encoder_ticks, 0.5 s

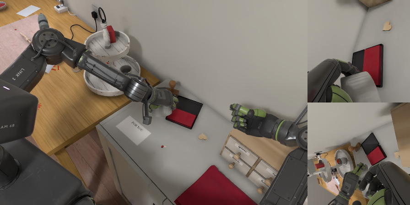R joints 58 55 -26 69 124 -92 78, 520 -298 1133, -17 98 14, 56 21 -80, 10, tips 18 29 106, 18 65 108, 6 43 75, -10 40 66, -21 39 59. L joints 106 8 -117 91 61 -51 51, 544 -49 924, 23 26 -94, -73 69 1, 76, tips 16 -3 125, 23 -94 126, 6 -95 125, -10 -43 56, -22 -42 51. Torso joints 393. Camera 29 -353 1667, 54 36 -76, 55 -83 0
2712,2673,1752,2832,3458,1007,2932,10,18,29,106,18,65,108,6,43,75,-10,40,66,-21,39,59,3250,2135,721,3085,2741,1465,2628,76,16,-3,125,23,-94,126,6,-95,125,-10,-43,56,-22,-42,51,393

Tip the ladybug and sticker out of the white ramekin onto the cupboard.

2711,2673,1752,2833,3458,1007,2931,10,18,29,106,18,65,107,6,43,75,-10,40,66,-21,39,59,3191,2158,715,3141,2507,1380,2588,61,16,-27,124,23,-83,126,7,-83,125,-10,-42,56,-21,-41,51,394
